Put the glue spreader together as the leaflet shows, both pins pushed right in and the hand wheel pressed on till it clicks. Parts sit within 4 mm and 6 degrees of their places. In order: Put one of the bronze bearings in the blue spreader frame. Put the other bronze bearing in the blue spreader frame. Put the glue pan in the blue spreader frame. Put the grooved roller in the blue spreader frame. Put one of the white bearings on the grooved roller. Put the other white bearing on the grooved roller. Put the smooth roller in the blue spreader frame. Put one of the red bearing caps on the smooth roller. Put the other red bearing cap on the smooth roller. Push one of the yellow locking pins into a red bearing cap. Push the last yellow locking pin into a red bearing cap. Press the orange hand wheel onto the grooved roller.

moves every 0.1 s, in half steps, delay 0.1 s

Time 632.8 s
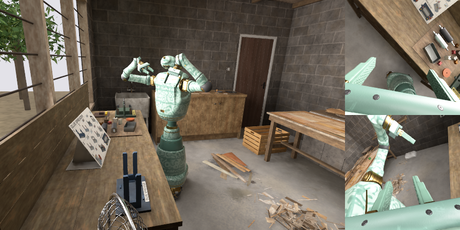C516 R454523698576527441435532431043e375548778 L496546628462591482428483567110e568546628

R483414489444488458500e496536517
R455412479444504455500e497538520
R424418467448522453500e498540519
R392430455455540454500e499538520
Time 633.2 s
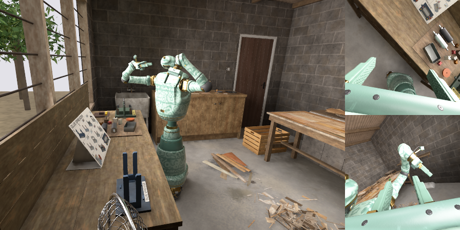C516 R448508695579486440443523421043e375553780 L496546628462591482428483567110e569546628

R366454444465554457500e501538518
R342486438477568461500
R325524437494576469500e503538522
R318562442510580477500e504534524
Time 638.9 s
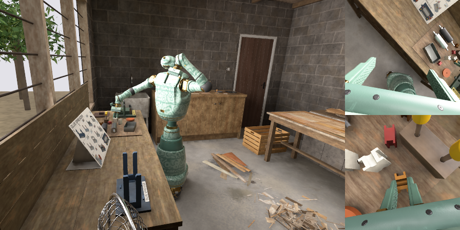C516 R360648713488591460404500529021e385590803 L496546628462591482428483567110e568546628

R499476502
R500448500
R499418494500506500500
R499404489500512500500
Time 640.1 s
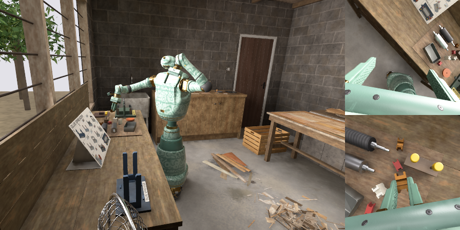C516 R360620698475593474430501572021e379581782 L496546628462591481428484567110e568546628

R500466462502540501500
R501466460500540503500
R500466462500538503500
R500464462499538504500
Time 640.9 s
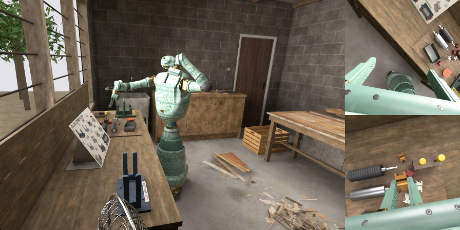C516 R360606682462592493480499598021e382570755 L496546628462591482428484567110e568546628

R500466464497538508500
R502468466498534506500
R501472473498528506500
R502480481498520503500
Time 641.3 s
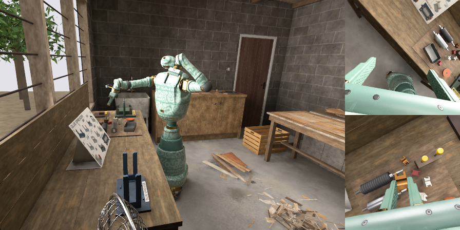C516 R360600674458591502504499600021e387563744 L496546628462591482428483567110e568546628

R501490493499510502500
hold
R502498501
hold
hold
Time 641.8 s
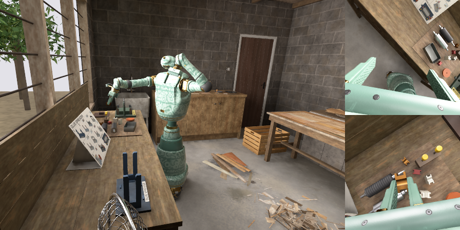C516 R360599673458591504509500600021e388562742 L496546628462591482428483567110e568546628

B501502501
B504506502
B507511503
B509515504
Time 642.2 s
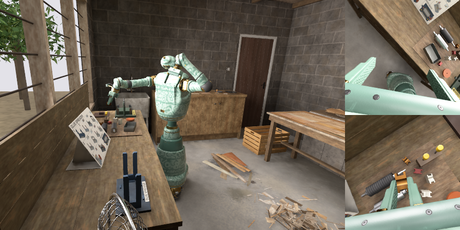C516 R361599671458591503508500600021e388562740 L497546627462591481427484567110e569546627

B512520505
B515524506
B517527507
B518531508
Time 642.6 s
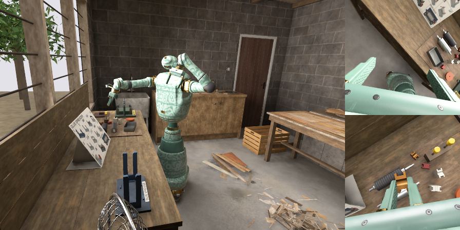C516 R365599657458591503506500600021e391562726 L502546614463591481426484565110e574546616

B520534509
B523537510
B525540511
B525542512
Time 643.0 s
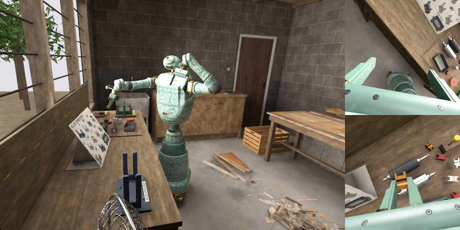C516 R372599639458591502504500600021e395562711 L509546600463591480425484564110e580546605

B526544512
B527545512
B528546512
B528546512
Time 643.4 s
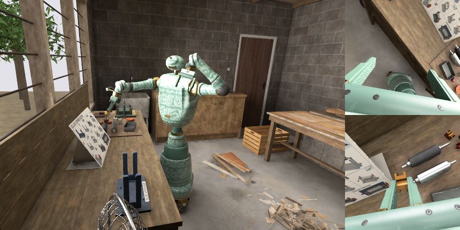C516 R382599610458591500500500600021e404562681 L522546576464591478422483561110e593546583

B528546512
B527545512
B526545512
B526544512
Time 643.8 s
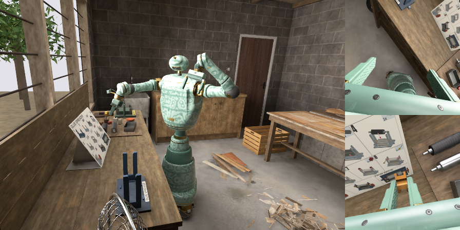C516 R393599585458591499497500600021e412562656 L533546556465591477420483558110e605546565

B525541511
B524539511
B522536510
B520533509
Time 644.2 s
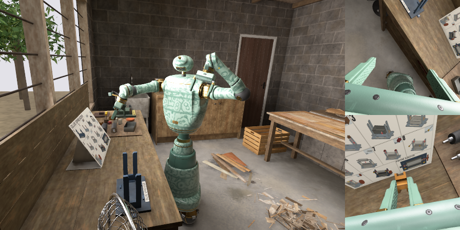C516 R402599565458591498494500600021e418562639 L543546540465591476419483556110e613546553

B518529508
B515526507
B513522506
B510517504
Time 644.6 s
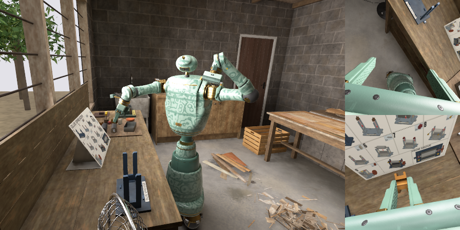C516 R409599549458591497492500600021e424562623 L551546527466591476417483554110e621546541

B508513503
B505509502
hold
B502502501
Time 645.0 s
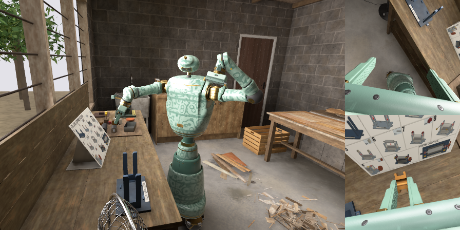C516 R413599542458591496491500600021e428562615 L555546522466591475417483553110e625546535

B503503501
B505506502
B507508503
B510511504
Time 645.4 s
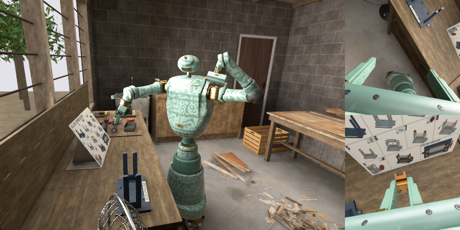C516 R414599539458591496490500600021e428562612 L556546520466591475417483553110e627546533

B512514504
B515517505
B516519506
B518521507
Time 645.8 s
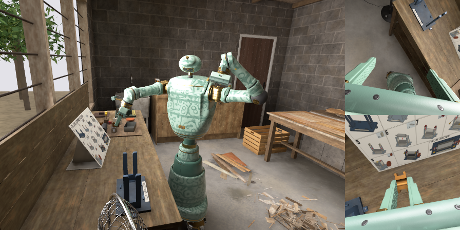C516 R418599529458591495489500599021e431562601 L560546511467591474416483551110e631546526

B520524508
B522526508
B523527509
B524528509
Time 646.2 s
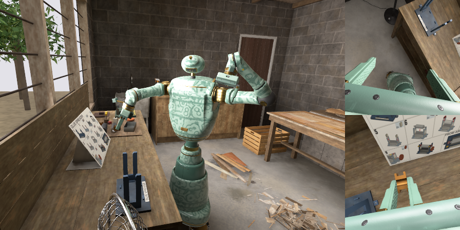C516 R423599515458591494487500599021e435562590 L566546500467591474415483550110e635546518

B525530510
B527532510
B528533510
B528533510
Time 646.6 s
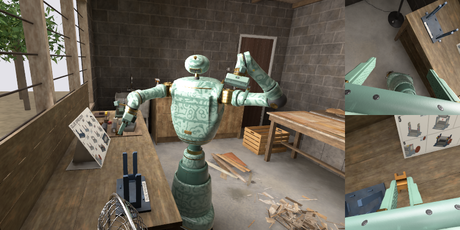C516 R433599493458591493484500599021e442562566 L576546483468591473413483547110e645546501

B528533511
B528533511
B529534511
B528534511
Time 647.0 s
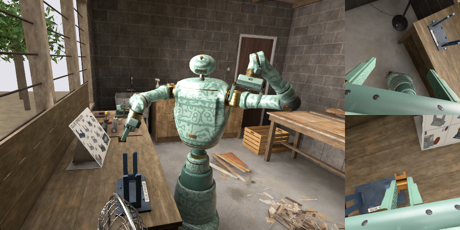C516 R442599472458591492480500598021e450562546 L585546467469591472412483544110e655546487

B528533511
B527532510
B527531510
B526530509
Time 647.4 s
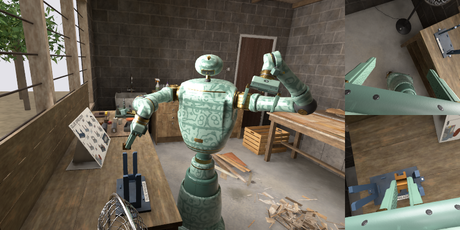C516 R451599455459591491478500598021e456562531 L594546453470591471411483542110e662546477

B525529509
B523528509
B522526509
B520524508
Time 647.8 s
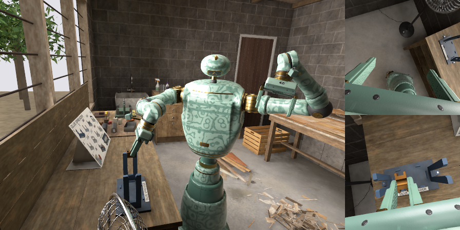C516 R460599437459591490475500597021e463562513 L604546439470591470410483539110e671546464

B519522507
B517520506
B515517505
B512514505
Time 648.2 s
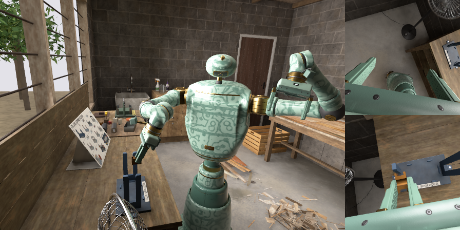C516 R468599423459591489473500596021e470562497 L612546428471591470409483537110e679546454

B510512504
B508509503
B506507502
hold
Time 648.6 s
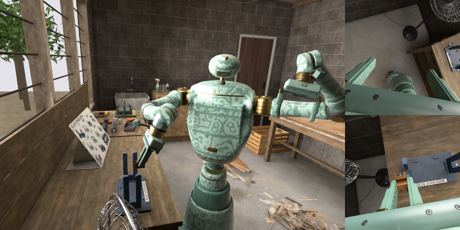C516 R472599417459591488472500596021e473562491 L615546423471591469408483537110e682546450

hold
hold
hold
hold
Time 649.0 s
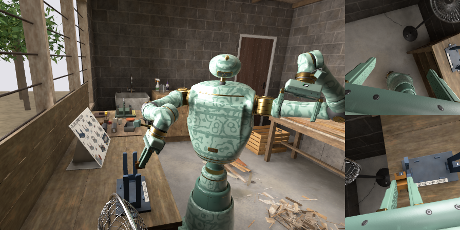C516 R472599417459591488472500596021e473562491 L615546424471591469408483537110e682546450

hold
hold
hold
R488498503500502500500
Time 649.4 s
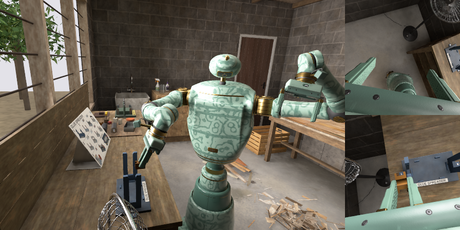C516 R472599417459591488472500596021e473562491 L615546424471591469408483536110e682546450

R478500503
R479510504500502500500
R489518504
R496514502
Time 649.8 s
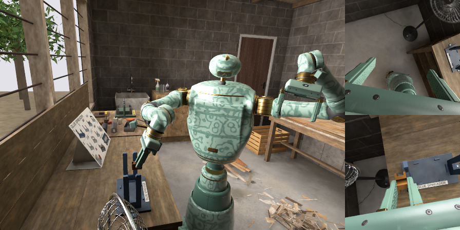C516 R468602417459591489474500596021e472564492 L615546424471591469408483537110e682546450

R500504500
hold
hold
R493508505498502499509
R484518508500502497500
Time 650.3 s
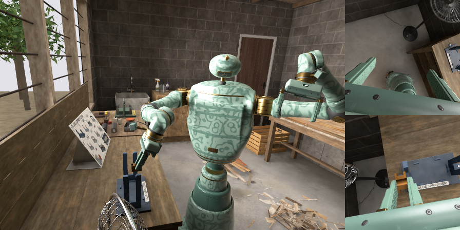C516 R468602417459591489474500596021e472564492 L615546423471591469408483536110e682546450

R478524511500502497500
R480524509500502497500
R487524507500502497500
R495524503
